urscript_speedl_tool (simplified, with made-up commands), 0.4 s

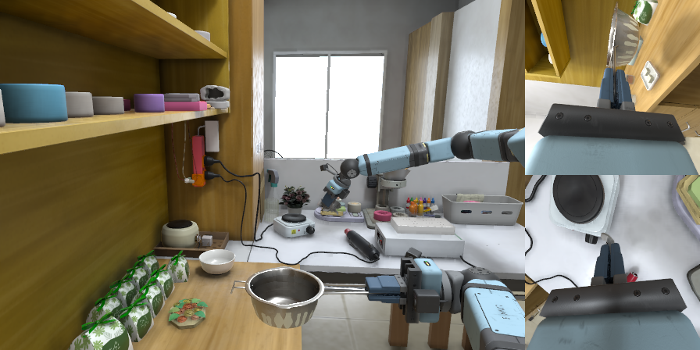R 259 397 1426, -41 84 35, 65 0 76, 2. L 192 320 588, -100 3 9, 3 100 0, 4. Camera 535, 0 20 98, 100 0 0

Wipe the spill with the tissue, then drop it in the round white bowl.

right: speedl(in_tool([0.001, -0.016, 0.001, 0.00, 0.00, 0.00]), a=5)
right: rq_move(255)
left: speedl(in_tool([0.000, 0.000, 0.000, 0.00, 0.00, 0.00]), a=5)
left: rq_move(255)
